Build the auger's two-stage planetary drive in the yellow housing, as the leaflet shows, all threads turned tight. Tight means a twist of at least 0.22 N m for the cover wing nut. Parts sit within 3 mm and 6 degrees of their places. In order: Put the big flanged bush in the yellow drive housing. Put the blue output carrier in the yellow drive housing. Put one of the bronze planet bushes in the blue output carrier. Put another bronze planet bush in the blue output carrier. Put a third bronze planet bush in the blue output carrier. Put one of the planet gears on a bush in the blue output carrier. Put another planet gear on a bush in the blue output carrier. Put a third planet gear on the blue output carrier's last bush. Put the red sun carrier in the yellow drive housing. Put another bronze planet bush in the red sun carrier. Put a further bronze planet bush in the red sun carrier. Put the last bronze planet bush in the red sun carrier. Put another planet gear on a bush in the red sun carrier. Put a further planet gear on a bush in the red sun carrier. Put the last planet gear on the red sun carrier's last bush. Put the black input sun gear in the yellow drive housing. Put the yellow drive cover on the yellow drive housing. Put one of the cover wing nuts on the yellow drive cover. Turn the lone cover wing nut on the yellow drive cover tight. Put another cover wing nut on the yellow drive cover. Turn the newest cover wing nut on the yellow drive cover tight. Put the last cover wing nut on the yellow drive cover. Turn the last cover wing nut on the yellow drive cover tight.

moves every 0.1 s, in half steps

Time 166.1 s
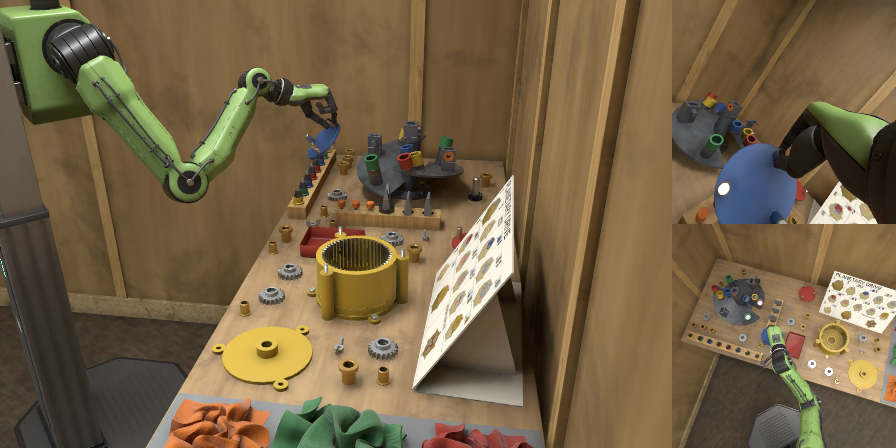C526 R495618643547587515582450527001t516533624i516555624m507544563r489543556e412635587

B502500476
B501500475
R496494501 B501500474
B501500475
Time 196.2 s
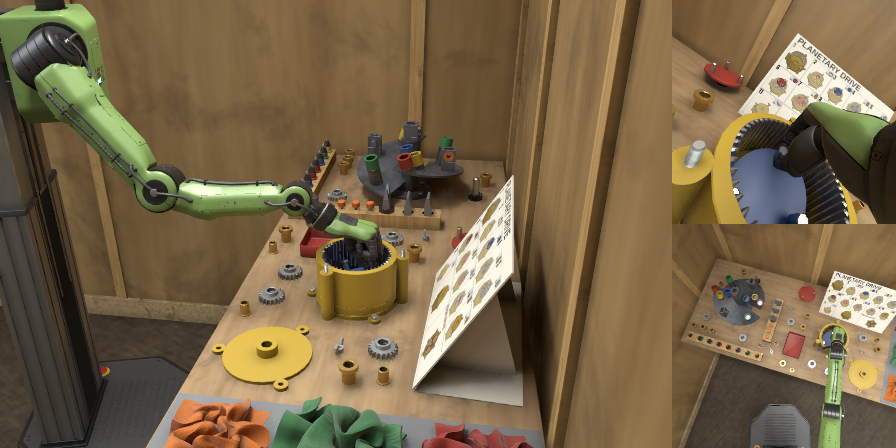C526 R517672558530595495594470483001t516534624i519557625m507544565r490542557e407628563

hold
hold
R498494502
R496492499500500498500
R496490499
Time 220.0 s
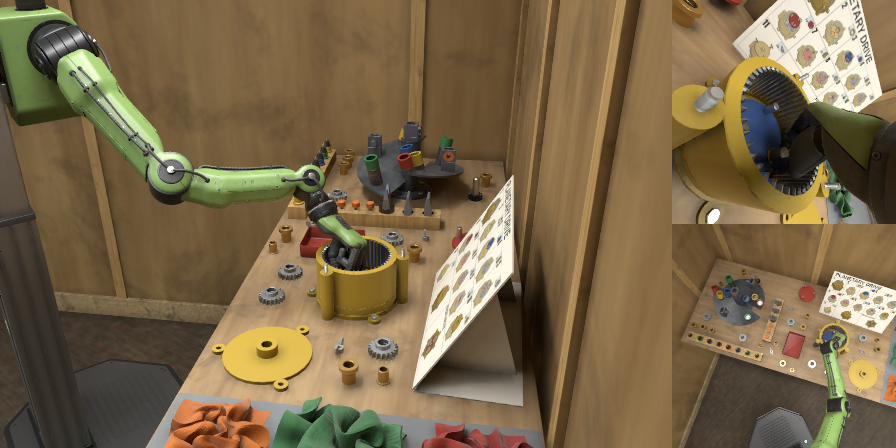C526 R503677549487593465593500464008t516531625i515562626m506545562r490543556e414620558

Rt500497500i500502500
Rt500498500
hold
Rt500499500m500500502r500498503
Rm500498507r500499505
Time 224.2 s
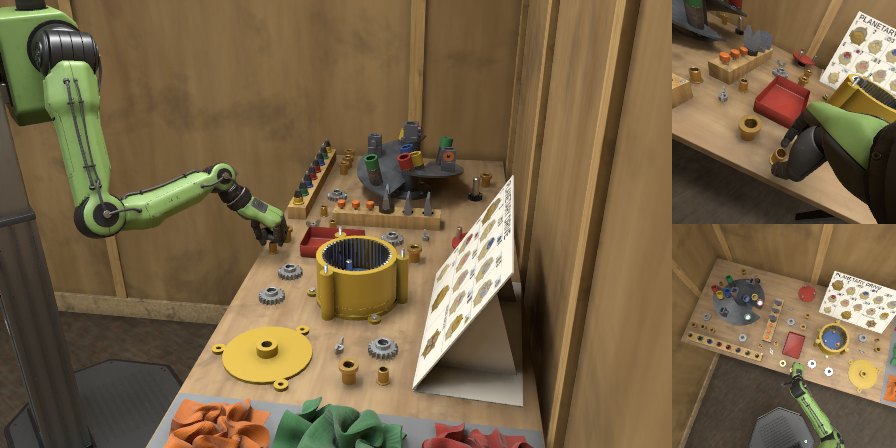C526 R456686612503598520599500484016t515525625i515568626m507543574r490540566e374641557

R500504500
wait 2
Rt500507500i500495500
hold
Rt500507500i500494500
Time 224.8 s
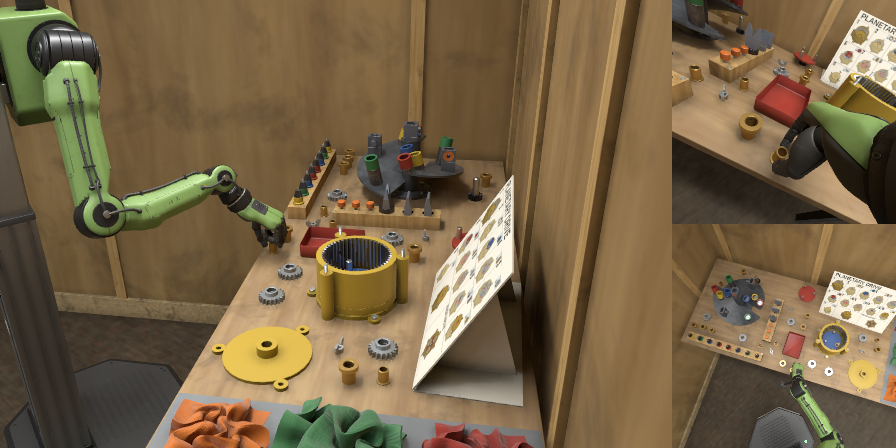C526 R456687612503598520599500484010t515529625i515565626m507543574r490540566e374641558

Rt500506500i500494500
Rt500501500i500498500
Rt500505498i501495498m500500499
Rt501510497i502491497m500500497r500500497
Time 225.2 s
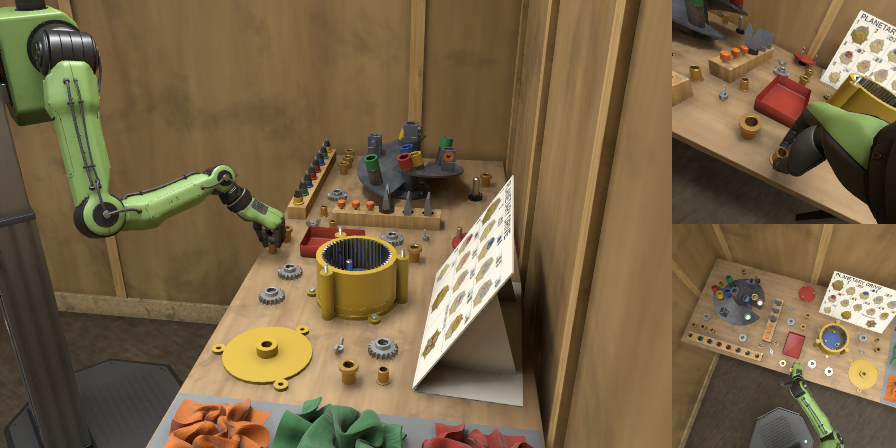C526 R456687612503598520599500484007t515531625i515563626m507543574r490540566e374641558

Rt501511496i502490496
Rt501511497i501490497m500500497r500500497
Rm500500497r500500497
Rm500500497
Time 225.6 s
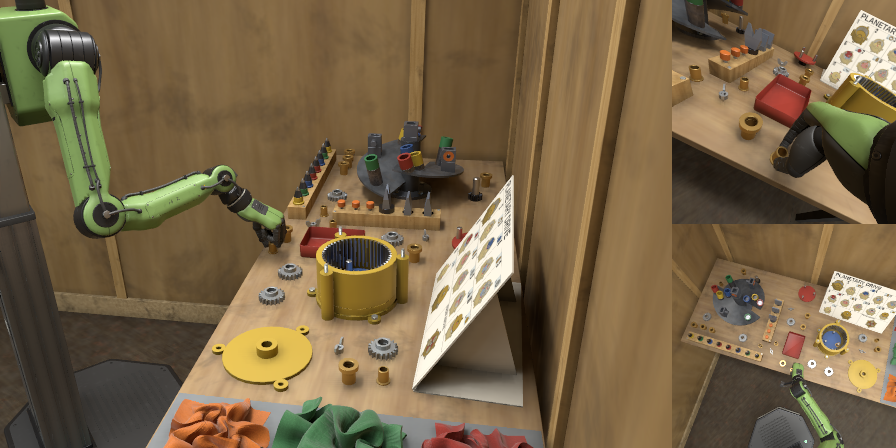C526 R456687612503598520599500484005t515533624i516562625m507544570r490540562e374641558

Rm500500497r500500497
hold
Rm500500497r500501497
hold
R500490500500502500500m500500497r500501498
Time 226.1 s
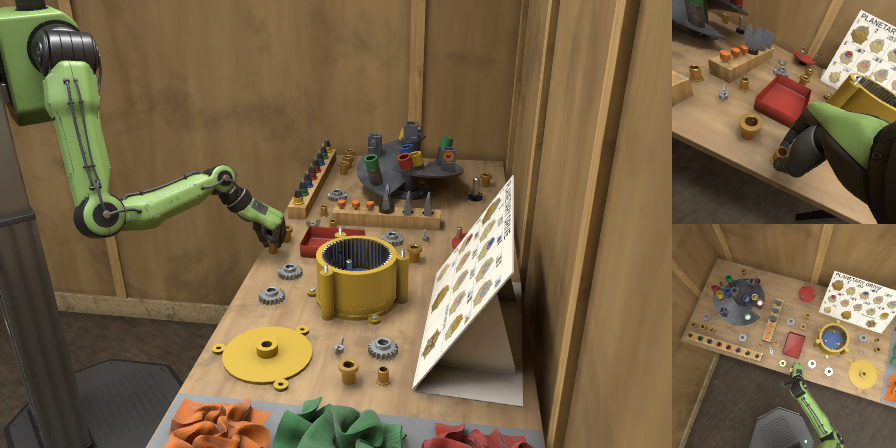C526 R456687612503598520599500484005t515533624i515562625m507544566r490541558e374641558

R500474500500504500500
R505452507498504500500m500501498r500501499
R516434518494502499500
R528424532492498501500
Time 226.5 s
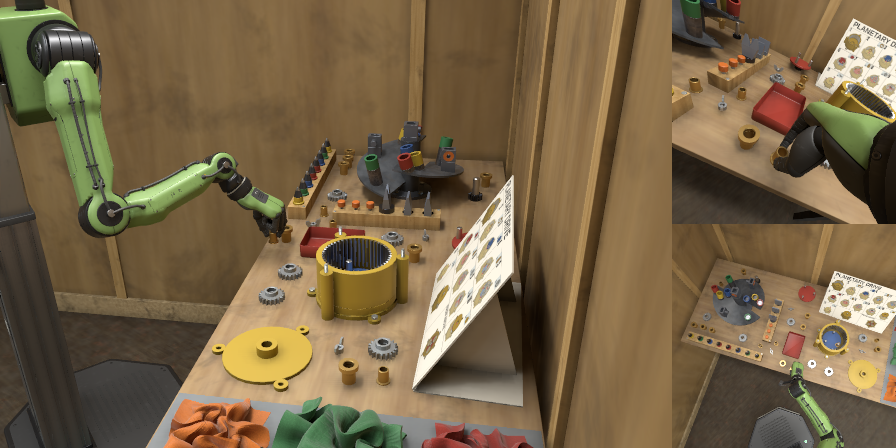C526 R458678614504598519598500482006t515533624i515562625m507545563r490542556e377641559

R537420545487494504500
R536420549487488506500
R530424546487486506500
R521438537489486505500
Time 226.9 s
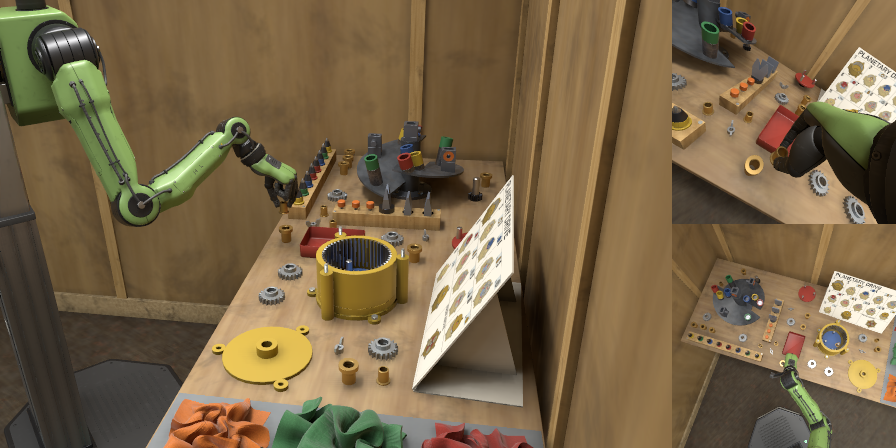C526 R465661623499600510599502489006t515533624i515562625m507545563r490542556e390641573

R515454528494488503500
R508474517496492501500
hold
hold
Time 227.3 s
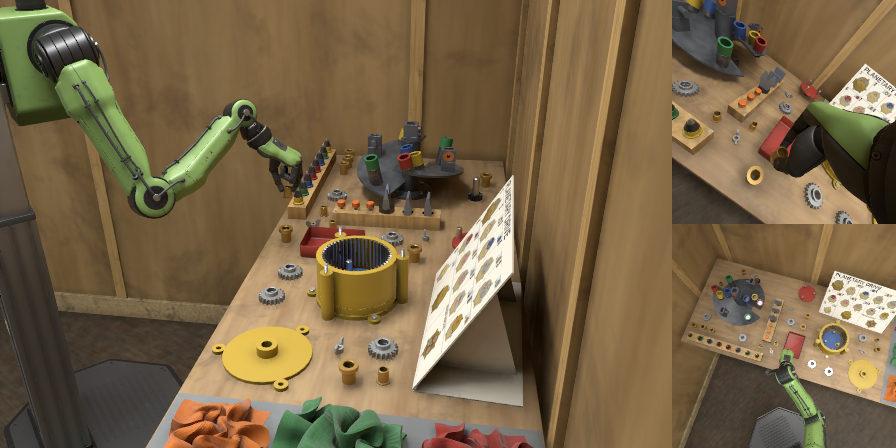C526 R467655627497600506600503495006t515533624i515562625m507545563r490542556e395640580

R498500500500500500500
hold
B500500502
B500500509
B500500519
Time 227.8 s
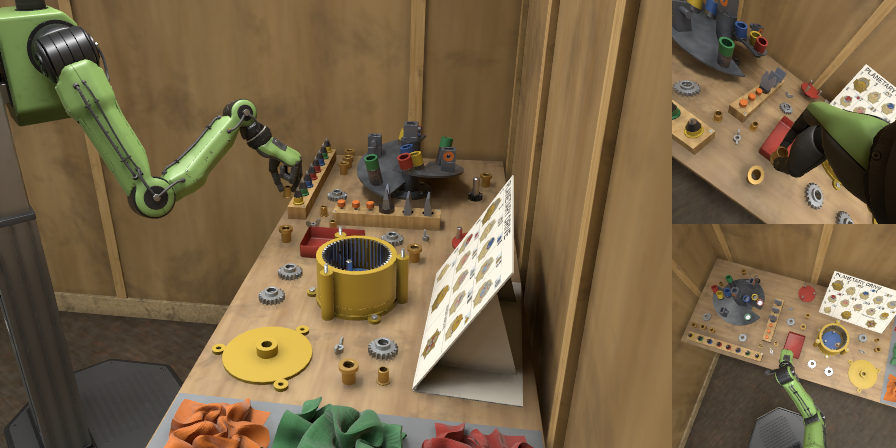C526 R466655628497600506600503496006t515533624i515562625m507545563r490542556e395640580

R500500502 B500500530
B500500540
B500500549
R500498502 B500500556
